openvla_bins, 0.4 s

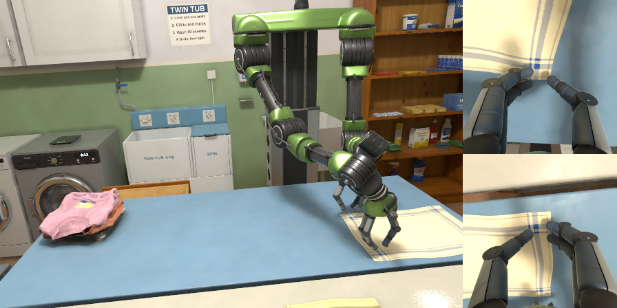R 429 257 958, 6 97 23, -99 8 -6, 20, tips 0 -19 145, 12 18 147, -12 18 147. L 421 185 1177, 6 95 31, -99 8 -7, 21, tips 0 20 145, 12 -19 146, -12 -18 147. Base. Camera 1458, -6 -95 -31

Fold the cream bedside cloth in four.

128 132 128 131 127 128 41 128 128 128 128 128 128 128 128 128 128 132 129 128 128 128 41 128 128 128 128 128 128 128 128 128 128 128 128
